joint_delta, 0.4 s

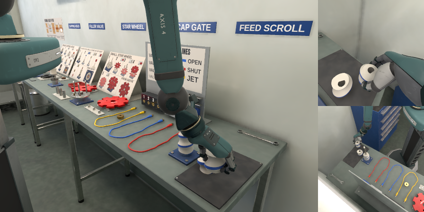R joints 9 65 107 -28 40, 596 -52 907, 16 37 -92, 76 -64 -12, 40, tips 15 19 124, 24 74 125, 7 74 125. Torso joints 857. Camera 390 -533 1268, 9 93 -36, 100 -9 1

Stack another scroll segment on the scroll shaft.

R454356608539501485t501515497i499492498m500492498
